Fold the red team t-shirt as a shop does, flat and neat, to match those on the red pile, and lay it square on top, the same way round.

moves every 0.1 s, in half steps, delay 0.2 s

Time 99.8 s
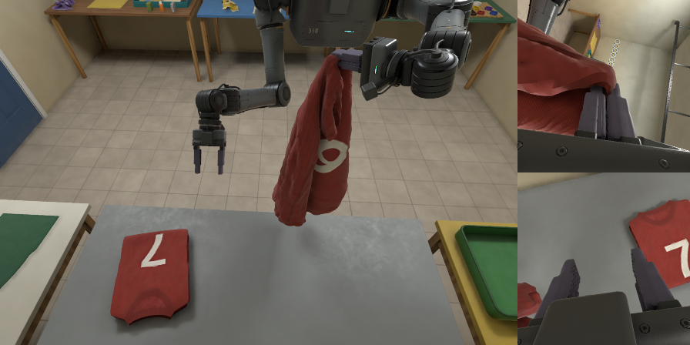C549 R461669396495571430400500506060e518667496 L544584413433521571486402515006e625579452

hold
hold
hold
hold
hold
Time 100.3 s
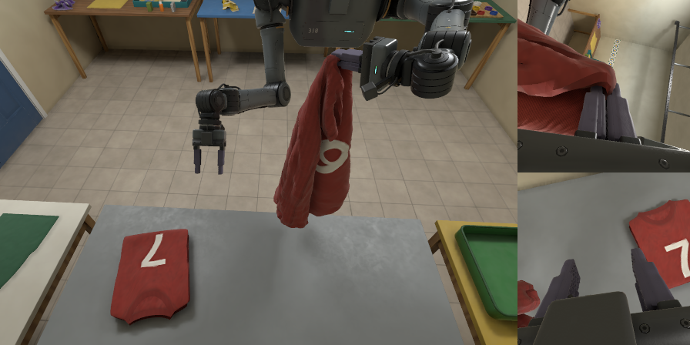C549 R461669396495571430400500506060e518667496 L544584413433521571486402515006e625579452

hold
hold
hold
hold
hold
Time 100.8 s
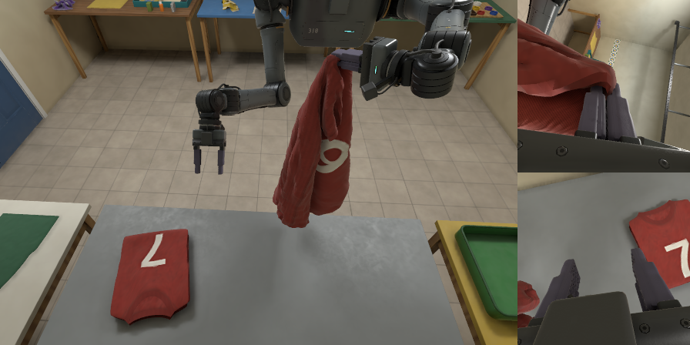C549 R461669396495571430400500506060e518667496 L544584413433521571486402515006e625579452

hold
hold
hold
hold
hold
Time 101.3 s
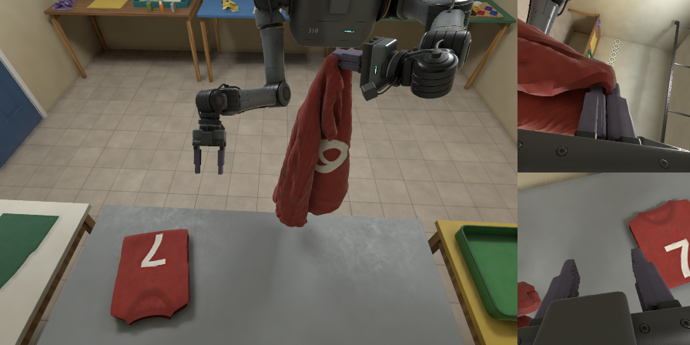C549 R461669396495571430400500506060e518667496 L544584413433521571486402515006e625579452

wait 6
L494502494500498500500
L488504488500492500500
L481508483500488500500
L477510477500486500500
L472510477500484500500
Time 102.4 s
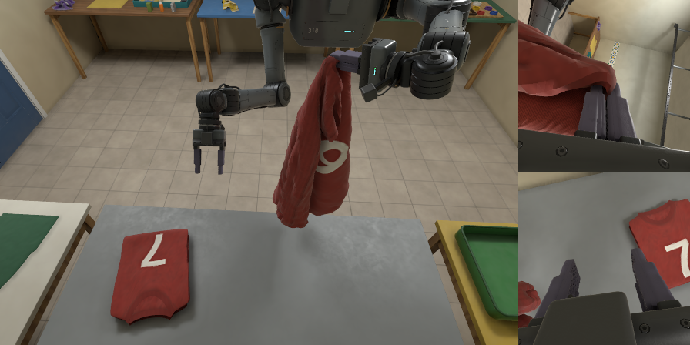C549 R461669396495571430400500507060e518667496 L542585411430521569485402514006e624579452

L474510476500482500500
L481508479500486500500
L486506485498490501500
L491502493
L499500498500498500500
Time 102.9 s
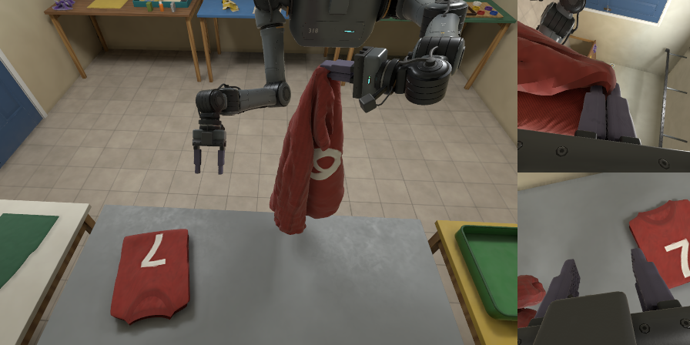C549 R461669396495571430400500506060e518667496 L536587405422521559483402512006e622581452

hold
hold
hold
hold
R500504500 L500504500
